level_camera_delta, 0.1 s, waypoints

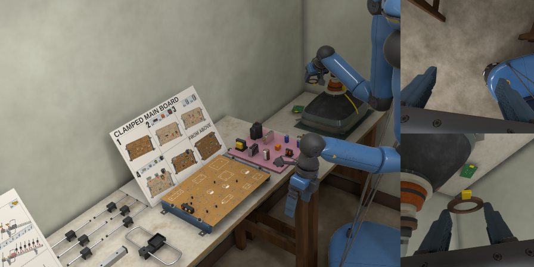R 420 904 1910, -10 76 64, -99 -1 -15, 51. L 194 948 1083, -20 98 -1, 63 14 76, 94. Base. Camera 1174, -6 51 86, 99 12 0

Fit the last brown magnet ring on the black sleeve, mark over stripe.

R512477513500485500490 L500499500499501500500 B501500500
